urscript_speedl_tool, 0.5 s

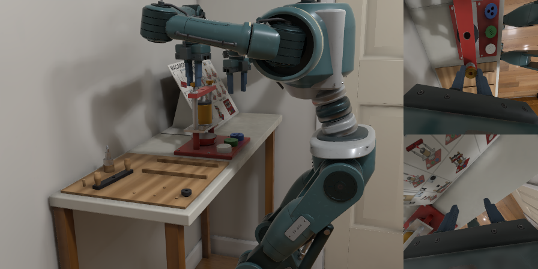R 130 303 1795, 0 100 0, 76 0 65, 59. L -31 219 1458, 1 100 0, 76 0 -65, 24. Base. Camera 455, -1 26 97, 100 3 0

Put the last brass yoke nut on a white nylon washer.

speedl(in_tool([0.000, 0.000, 0.000, 0.00, 0.00, 0.00]), a=5) # right
rq_move(118) # right
speedl(in_tool([0.000, 0.000, 0.021, 0.00, 0.00, 0.00]), a=5) # left
rq_move(254) # left
set_base([0.000, 0.000, 0.000])
